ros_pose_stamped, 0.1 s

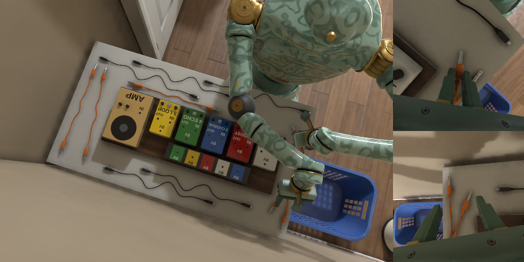R 658 119 924, 51 11 -85, 19 -98 -1, 58. L 384 109 851, -24 -14 -96, -52 85 0, 12. Base. Camera 686 -208 1944, -16 -6 -98, -33 94 0
right_pose: {position: {x: 0.6585, y: 0.1193, z: 0.9240}, orientation: {x: -0.958, y: -0.091, z: -0.271, w: 0.030}}
right_gripper: {position: 0.0576}
left_pose: {position: {x: 0.3842, y: 0.1091, z: 0.8514}, orientation: {x: 0.267, y: -0.954, z: 0.038, w: 0.134}}
left_gripper: {position: 0.0124}
base: {forward: 0.0000, left: 0.0000, turn_left: 0.000}

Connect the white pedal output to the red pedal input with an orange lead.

right_pose: {position: {x: 0.6659, y: 0.1187, z: 0.9016}, orientation: {x: -0.945, y: -0.089, z: -0.312, w: 0.036}}
left_pose: {position: {x: 0.3911, y: 0.1087, z: 0.8562}, orientation: {x: 0.270, y: -0.962, z: 0.010, w: 0.040}}
left_gripper: {position: 0.0003}
base: {forward: 0.0000, left: 0.0001, turn_left: 0.000}
